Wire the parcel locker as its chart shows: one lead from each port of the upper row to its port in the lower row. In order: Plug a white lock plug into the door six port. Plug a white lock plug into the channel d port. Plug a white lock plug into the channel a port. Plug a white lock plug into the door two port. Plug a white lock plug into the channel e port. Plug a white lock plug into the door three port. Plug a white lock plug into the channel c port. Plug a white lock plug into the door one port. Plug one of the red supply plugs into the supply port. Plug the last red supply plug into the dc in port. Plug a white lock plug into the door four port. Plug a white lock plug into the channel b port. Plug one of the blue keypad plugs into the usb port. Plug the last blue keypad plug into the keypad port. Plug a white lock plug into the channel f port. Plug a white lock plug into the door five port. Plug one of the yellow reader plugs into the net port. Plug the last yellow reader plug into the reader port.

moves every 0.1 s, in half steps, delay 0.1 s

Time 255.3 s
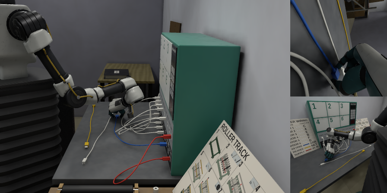C517 R464638619502575566400500503014t514527624i515567625m506543574r490540566l479539559e422589548

Rt501505500i500495500
hold
Rt501505500
Rt501505500i501494500
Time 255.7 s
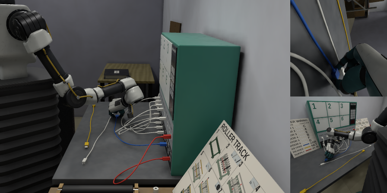C517 R464638619502575566400500503009t514530625i515565626m506543574r490540566l479539559e422589548

Rt501505500i501494500
Rt501505500i501493500
Rt501503499i501495499
Rt501507498i502491497m500500498r500500498l500500499
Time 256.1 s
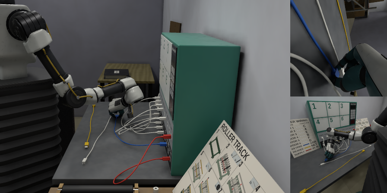C517 R464638619502575566400500503006t515533625i515563627m506544574r490540566l479539559e422589548

Rt501511496i502487495m500500497r500500497l501500497
Rt501512496
Rt501513496i502487496m500500497r500500497l501501497
Rm500500497r500500497l501501498
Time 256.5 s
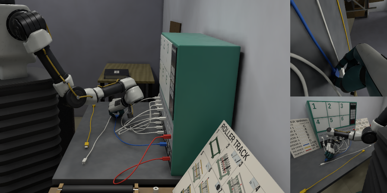C517 R464638619502575566400500503004t515534624i515562626m507544571r490540563l479539556e422589548

Rm500500497l500500498
Rm500500497r500500497l500500498
hold
R499496496t502514496i503484495m500500497r500501497l500501498
R498476480t502518494i503480493m500500497l500501498
